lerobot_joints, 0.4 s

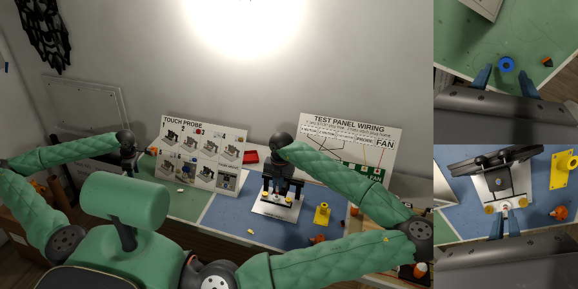R joints 131 69 -116 128 -71 92 -117, 566 -342 150, 0 0 -100, -12 -99 0, 11. L joints 98 68 -91 128 96 -93 -20, 594 322 49, 0 0 -100, -98 -18 0, 58. Torso joints 507. Base. Camera -412 -417 1078, 76 25 -60, 27 -96 -5
{"right_j1.pos": 131.4, "right_j2.pos": 69.0, "right_j3.pos": -115.9, "right_j4.pos": 127.9, "right_j5.pos": -71.2, "right_j6.pos": 91.6, "right_j7.pos": -117.5, "right_grip.pos": 10, "left_j1.pos": 97.7, "left_j2.pos": 68.4, "left_j3.pos": -90.7, "left_j4.pos": 127.8, "left_j5.pos": 95.6, "left_j6.pos": -93.2, "left_j7.pos": -20.3, "left_grip.pos": 53, "t1.pos": 507.3, "forward.pos": 0.0, "left.pos": 0.0, "turn_left.pos": 0.0}

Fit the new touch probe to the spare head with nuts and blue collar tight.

{"right_j1.pos": 130.6, "right_j2.pos": 69.3, "right_j3.pos": -116.1, "right_j4.pos": 128.4, "right_j5.pos": -72.1, "right_j6.pos": 91.0, "right_j7.pos": -117.3, "right_grip.pos": 6, "left_j1.pos": 97.7, "left_j2.pos": 68.5, "left_j3.pos": -90.7, "left_j4.pos": 127.8, "left_j5.pos": 95.6, "left_j6.pos": -93.2, "left_j7.pos": -20.3, "left_grip.pos": 53, "t1.pos": 507.3, "forward.pos": 0.0, "left.pos": 0.0, "turn_left.pos": 0.0}
